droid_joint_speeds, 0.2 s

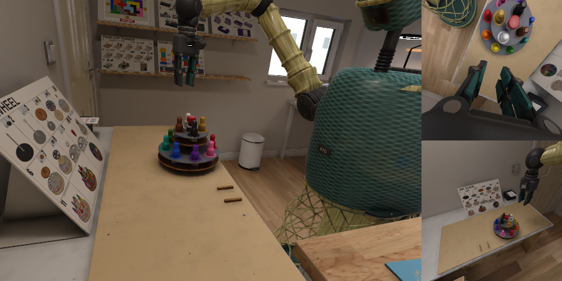R joints 159 36 30 106 -43 -76 115, 658 -263 1154, 1 0 -100, 99 17 0, 31. Torso joints 536. Camera 883 577 1282, -36 -86 -38, -93 35 9

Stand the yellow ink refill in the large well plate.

[0.04, 0.00, -0.01, -0.03, 0.03, -0.04, -0.03, 0.73, 0.000]
